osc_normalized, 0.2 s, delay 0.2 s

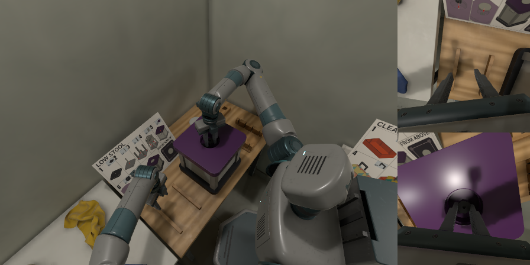R 392 -302 243, -1 0 -100, -77 -63 0, 32. L 550 1 141, 0 0 -100, -7 -100 0, 60. Base. Camera 260 227 1018, 21 -58 -79, -96 -28 -5

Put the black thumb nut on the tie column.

[0.017, 0.000, -0.001, -0.003, 0.001, -0.652, 0.65, 0.000, 0.000, 0.000, 0.000, 0.000, 0.000, 0.06, 0.000, 0.000, 0.000]
